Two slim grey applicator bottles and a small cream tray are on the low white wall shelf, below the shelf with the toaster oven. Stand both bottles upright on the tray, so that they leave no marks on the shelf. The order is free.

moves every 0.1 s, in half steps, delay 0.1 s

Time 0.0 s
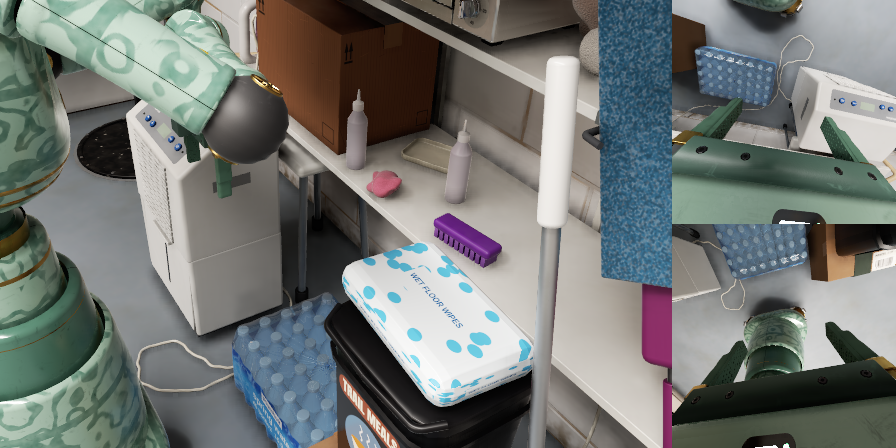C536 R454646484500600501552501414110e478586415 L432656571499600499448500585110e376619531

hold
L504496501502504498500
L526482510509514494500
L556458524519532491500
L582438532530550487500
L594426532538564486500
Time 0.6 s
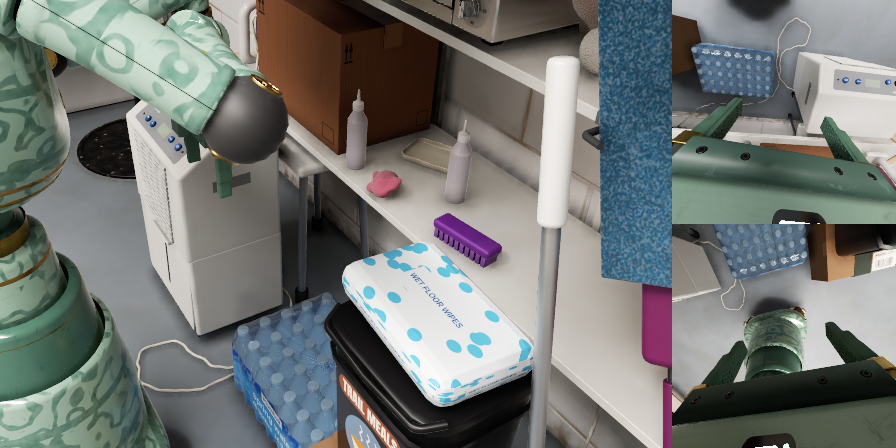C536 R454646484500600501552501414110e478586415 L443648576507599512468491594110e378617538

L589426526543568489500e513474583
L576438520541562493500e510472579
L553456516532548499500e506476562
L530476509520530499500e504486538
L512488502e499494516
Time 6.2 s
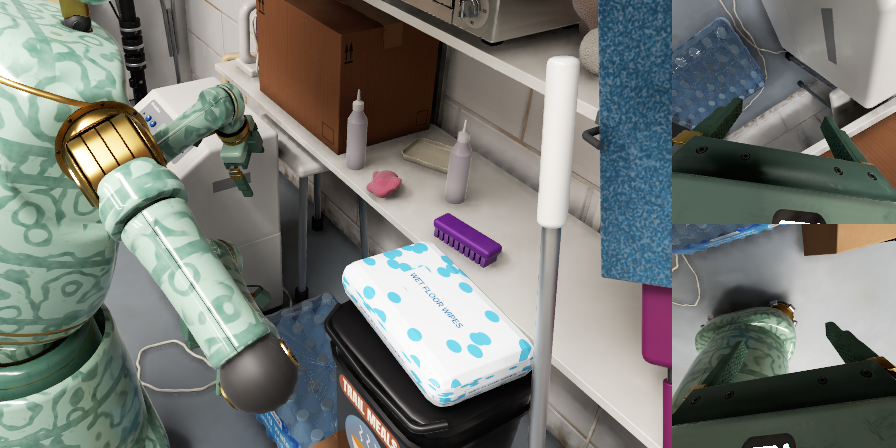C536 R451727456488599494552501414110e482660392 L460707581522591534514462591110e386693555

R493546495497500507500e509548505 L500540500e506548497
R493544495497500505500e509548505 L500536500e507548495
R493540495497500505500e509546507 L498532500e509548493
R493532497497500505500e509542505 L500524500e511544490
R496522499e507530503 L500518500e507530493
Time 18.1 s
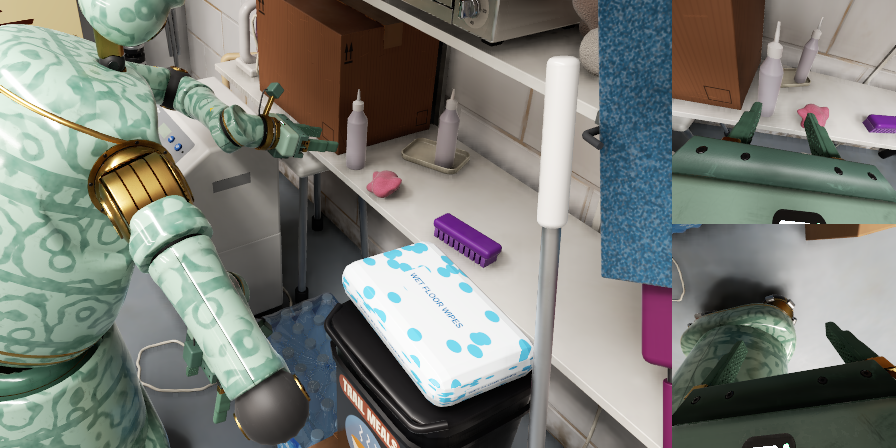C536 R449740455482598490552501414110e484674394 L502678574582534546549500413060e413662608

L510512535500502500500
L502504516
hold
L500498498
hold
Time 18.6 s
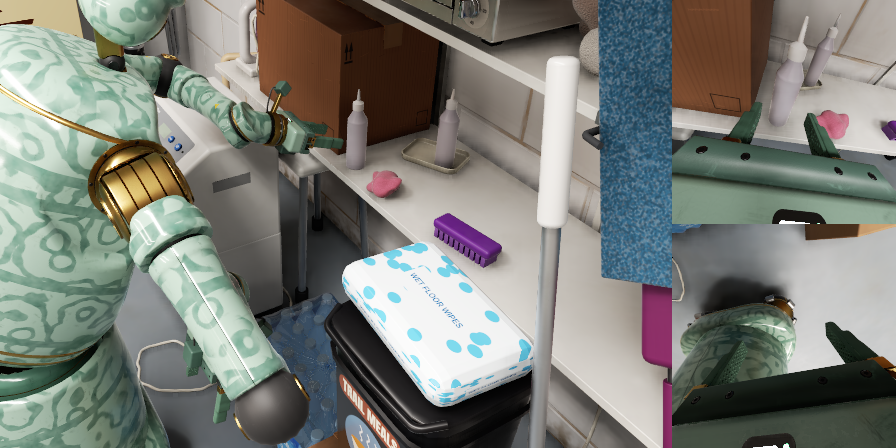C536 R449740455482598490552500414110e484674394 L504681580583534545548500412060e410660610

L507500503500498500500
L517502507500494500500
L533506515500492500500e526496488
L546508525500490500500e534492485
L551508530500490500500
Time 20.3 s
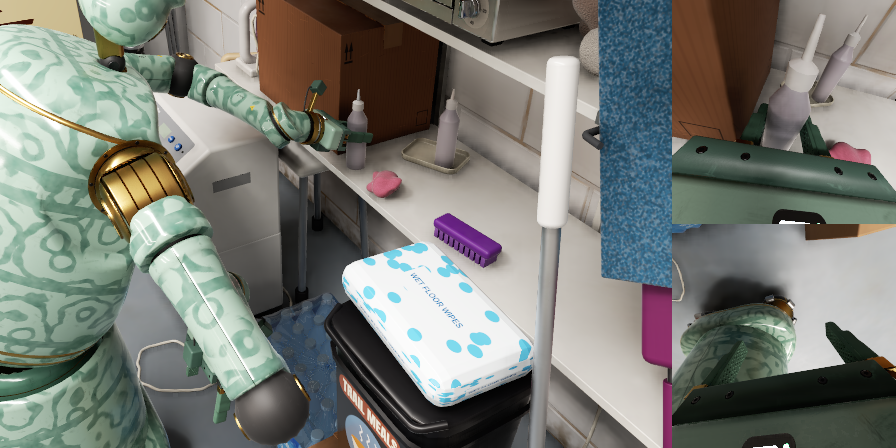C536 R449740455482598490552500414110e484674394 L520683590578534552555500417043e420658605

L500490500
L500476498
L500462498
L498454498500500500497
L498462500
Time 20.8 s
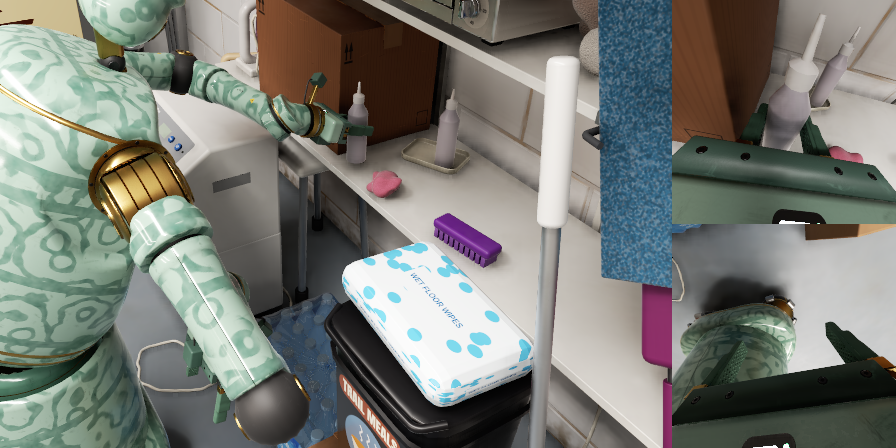C536 R449740455482598490552500414110e484674394 L520677590578534552555500417043e420655606

L498480500
L500494500
hold
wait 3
L482494487
L472490478500502500500e493500505
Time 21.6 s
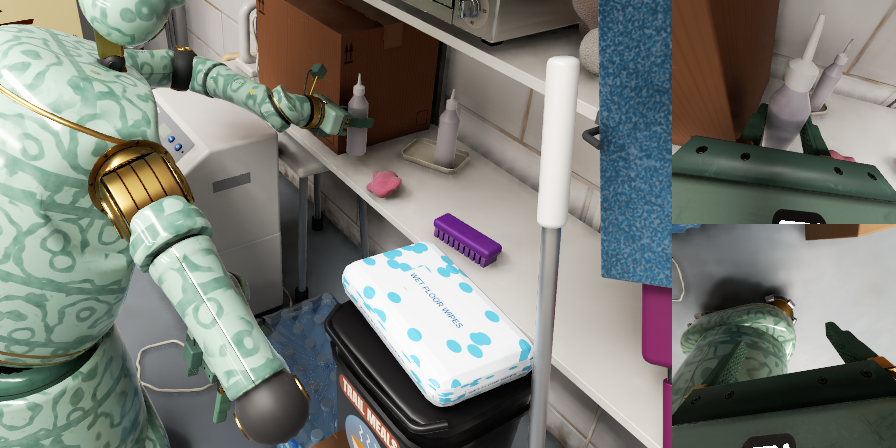C536 R449740455482598490552500414110e484674394 L520674590578534552555500417043e420655607

L502490486500506500500e503488504
L546492499500512500500e517476495
L582496519500512500500e530472487
L597496539500508498500e539470480
L603500549500506500500
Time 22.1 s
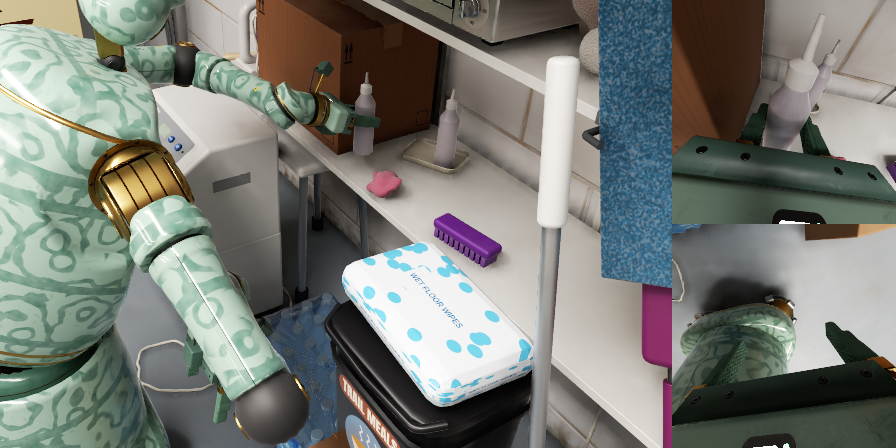C536 R449740455482598490552500414110e484674394 L529673590582534546549500413043e426649604

L603504551500506500500
L599510549
L592516546
L570518535
L546512525
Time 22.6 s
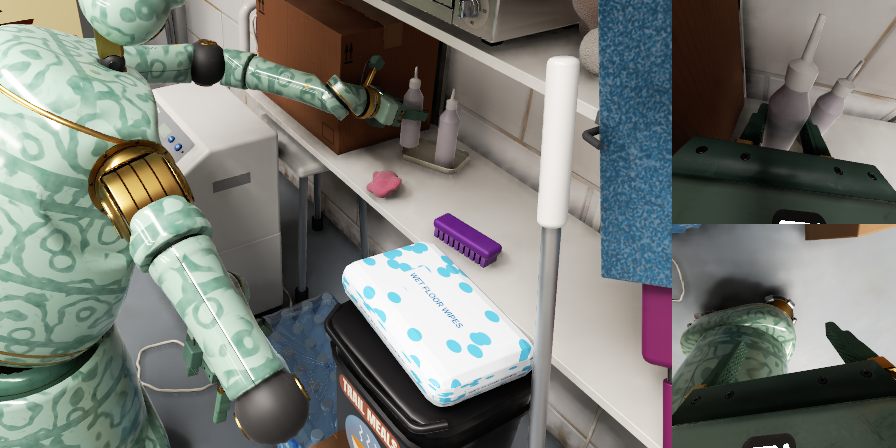C536 R449741455482598490552500414110e484674394 L555676603583535544547500412043e440646590

L522504513
hold
hold
L498498502
hold
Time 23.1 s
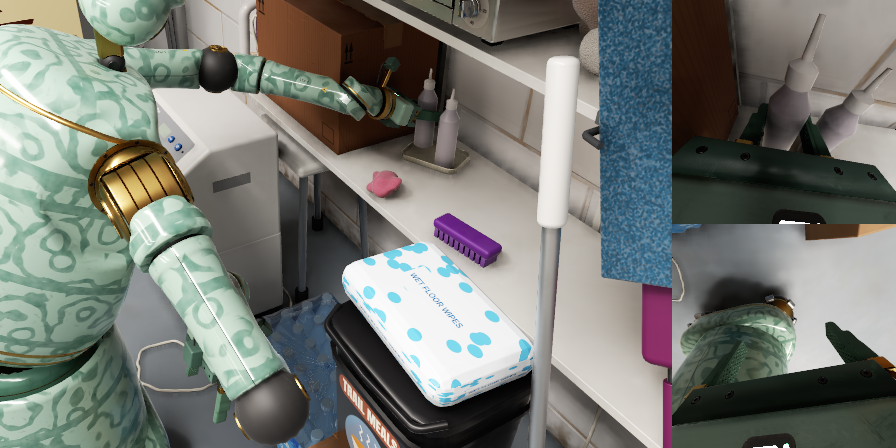C536 R449740455482598490552500414110e484674394 L560678605583534544547500412043e443646587

hold
L500502500
L500506500
L500508498
L500508500
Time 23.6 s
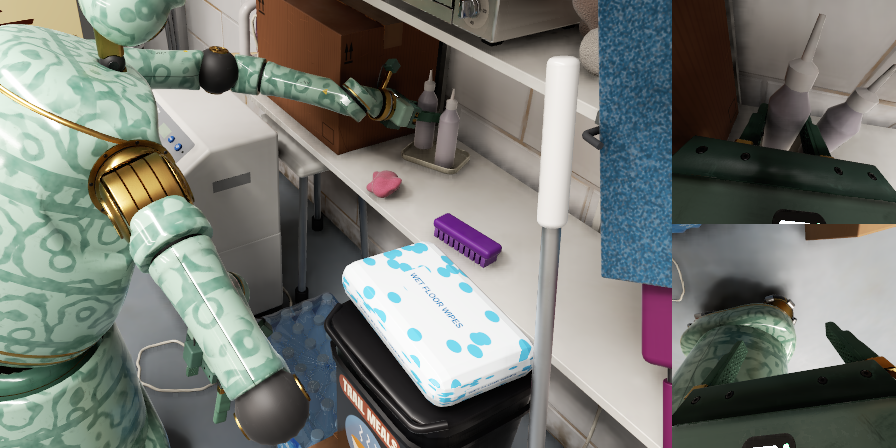C536 R449740455482598490552500414110e484674394 L560679606583534544547500412043e443647586

L498508500
L498508500
L498508498
L500508498
L500508498
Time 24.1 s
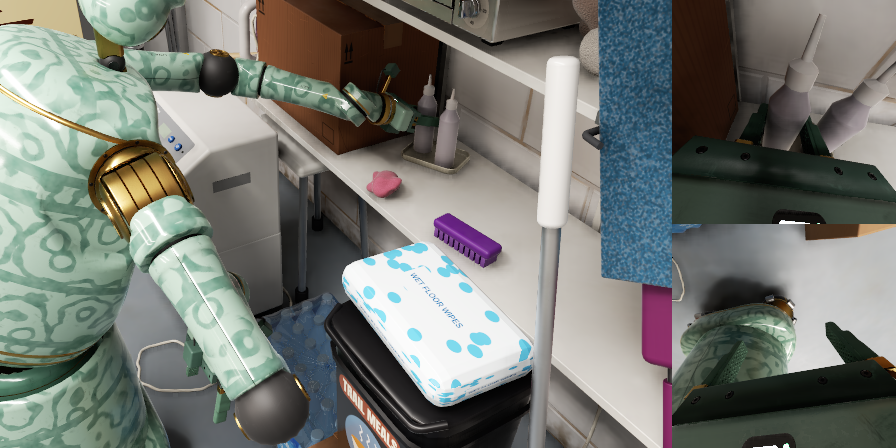C536 R449740455482598490552500414110e484674394 L560682606583534544547500412043e443648585

L500508500
L498508500
L498498500
hold
L500498500
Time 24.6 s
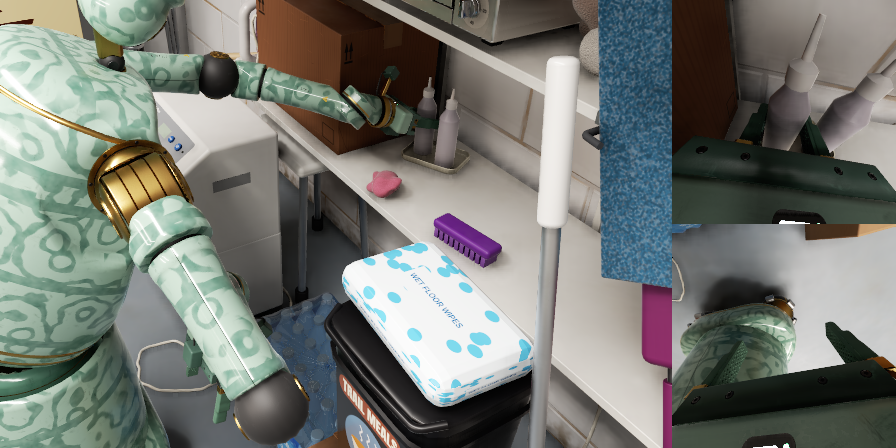C536 R449741455482598490552500414110e484674394 L560682606583534544547500412043e443648585

hold
hold
hold
L498498500500500500511
hold
hold
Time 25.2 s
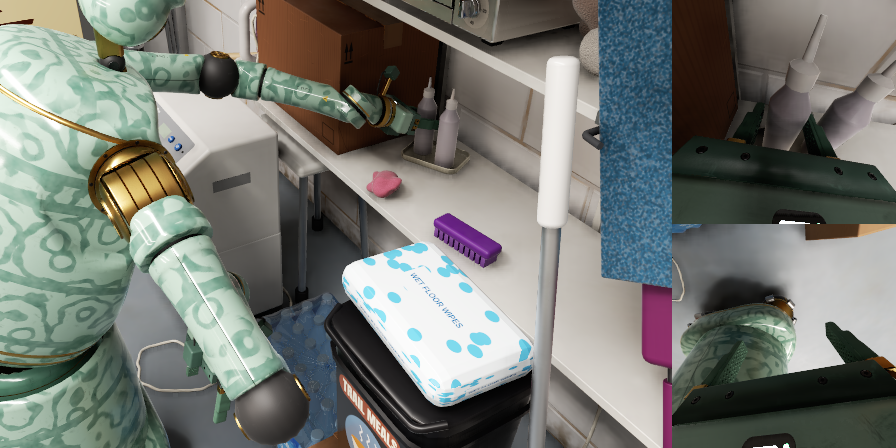C536 R449740455482598490552500414110e484674394 L560683606583534544547500412054e443648585

hold
L497498496
L484496490
L467494483
L445490474
L432486464500502500512
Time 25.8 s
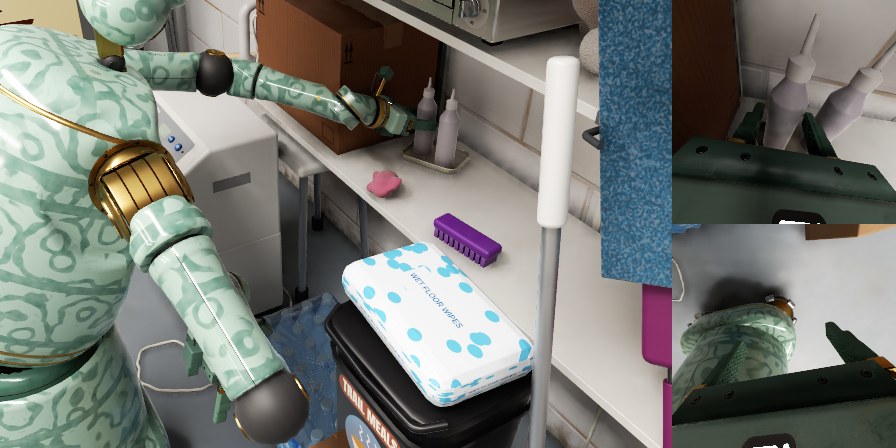C536 R449740455482598490552501414110e484674394 L553682602583534544547500412054e438650592

L423480460
L419478460502500500513
L423478462
L431480462500500500506
L447482472
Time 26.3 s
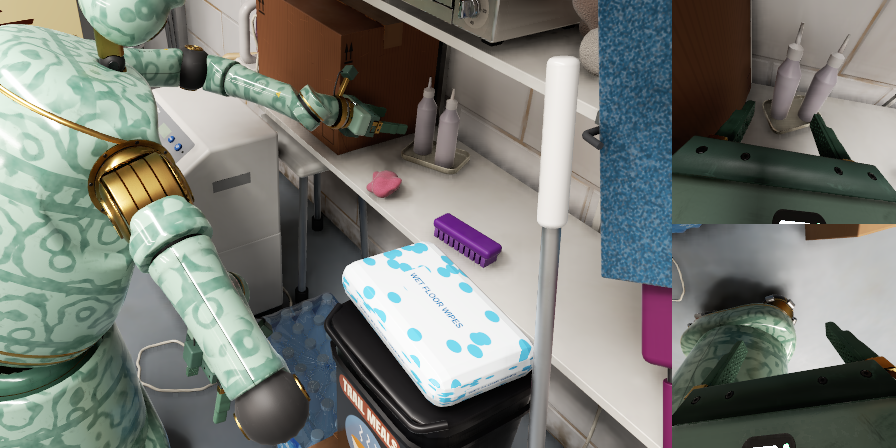C536 R449740455482598490552501414110e484674393 L534676592583534543546500411084e425653604

L463490482e484498513
L482494491
hold
hold
hold
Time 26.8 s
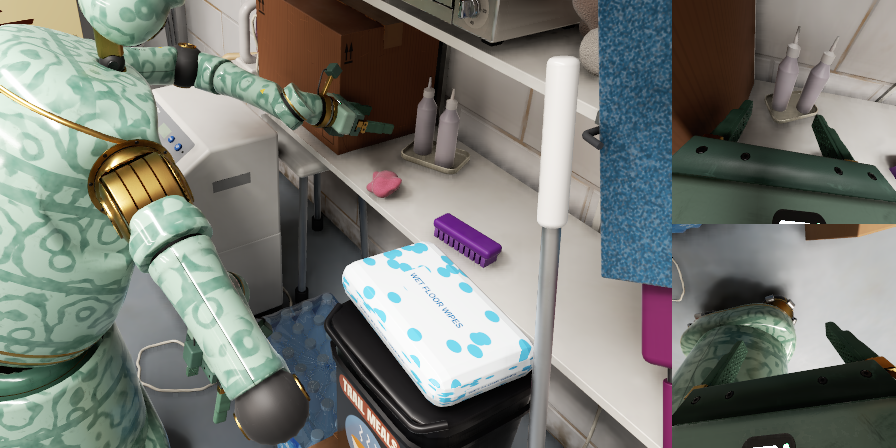C536 R449740455482598490552500414110e484674394 L529675589583534543546500411084e423652606

hold
hold
hold
hold
hold
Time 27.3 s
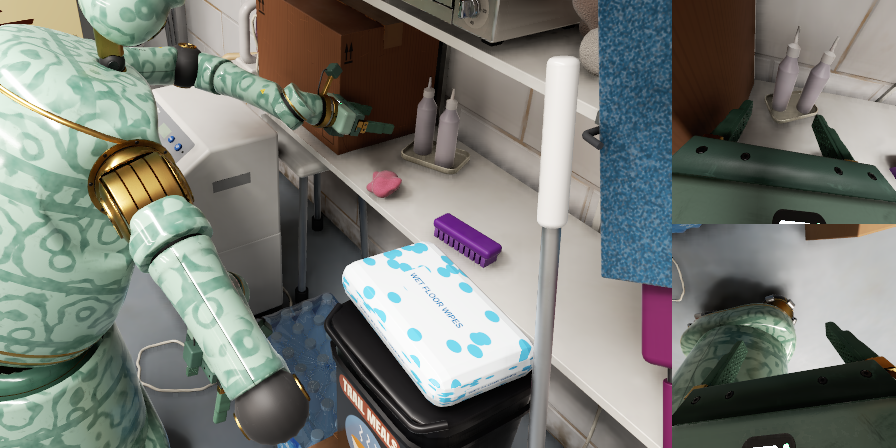C536 R449740455482598490552500414110e484674394 L529675589583534543546500411084e423652605

hold
hold
hold
hold
hold
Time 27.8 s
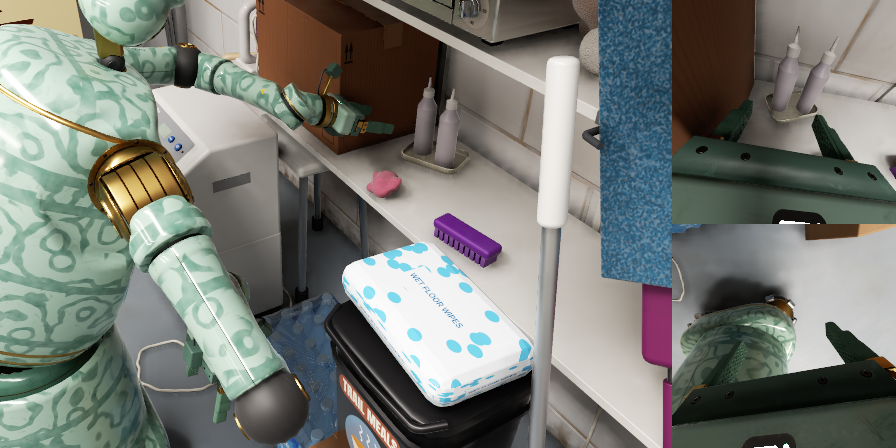C536 R449740455482598490552500414110e484674394 L529675589583534543546500411084e423652605

done
